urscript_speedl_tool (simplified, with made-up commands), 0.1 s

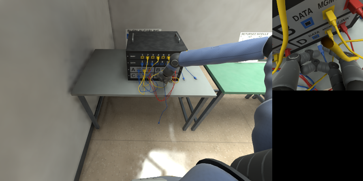R 234 704 800, 4 82 58, 88 25 -41, 0, tips 0 -2 167, 15 24 178, -15 -25 119. Base. Head -14 46. Camera 1572, 0 73 69, 100 0 0

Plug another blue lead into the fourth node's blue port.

speedl(in_tool([0.000, 0.000, 0.000, 0.00, 0.00, 0.00]), a=5)
rq_move(255)
set_thumb([0.000, 0.000, 0.000])
set_index([0.000, 0.000, 0.000])
set_middle([0.000, 0.000, 0.000])
set_base([0.000, 0.000, 0.00])
set_head([0.00, 0.00])
